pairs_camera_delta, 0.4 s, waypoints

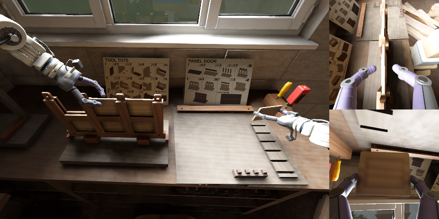R 511 13 683, -11 -31 95, -99 11 -7, 107, tips 0 -62 147, 0 61 147. L -246 -41 527, 62 53 58, 0 74 -68, 34, tips 0 26 146, 0 -24 146. Base. Head 0 46. Camera 668, 0 -69 -72

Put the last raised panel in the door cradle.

R: position x=-99 y=+8 z=-59 rotation rx=+2.2 ry=-16.3 rz=-20.5 grip=-15 thumb thumb_x=+0 thumb_y=+12 thumb_z=+2 index index_x=+0 index_y=-18 index_z=+2 | L: position x=-22 y=-10 z=-39 grip=+1 thumb thumb_x=+0 thumb_y=+0 thumb_z=+1 index index_x=+0 index_y=-1 index_z=+0 | base forward=+0 left=+0 turn_left=+0.0
